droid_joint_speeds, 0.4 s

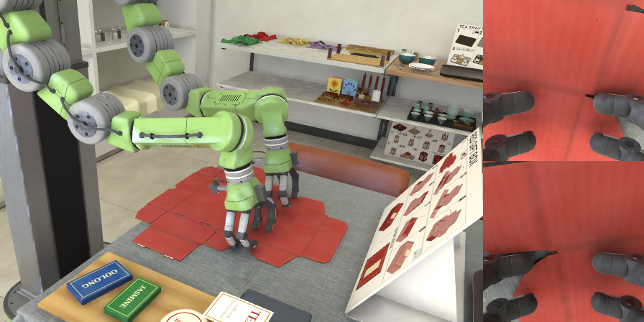R joints -11 19 23 58 150 101 75, 644 -82 6, 28 7 -96, 7 99 9, 44, tips 18 -30 131, 18 30 131, -18 30 131, -18 -30 131. L joints -10 22 16 65 147 104 75, 640 98 7, 27 -5 -96, -13 99 -8, 44, tips 18 30 131, 18 -30 131, -18 -30 131, -18 30 131. Torso joints 652. Base. Camera 948 -790 551, -40 81 -42, 88 47 6

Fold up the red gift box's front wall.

[-0.10, -0.57, 0.54, 0.49, -0.37, 0.67, -0.88, 0.65, 0.000, 0.004, -0.004, 0.000, 0.000, 0.000, 0.000, 0.000, 0.000, 0.000, 0.000, 0.000, 0.06, -0.26, 0.42, 0.21, -0.25, 0.72, -1.33, 0.45, 0.000, 0.032, 0.033, 0.000, -0.032, 0.035, 0.000, -0.032, 0.035, 0.000, 0.032, 0.035, 0.000, 0.000, 0.000, 0.000]
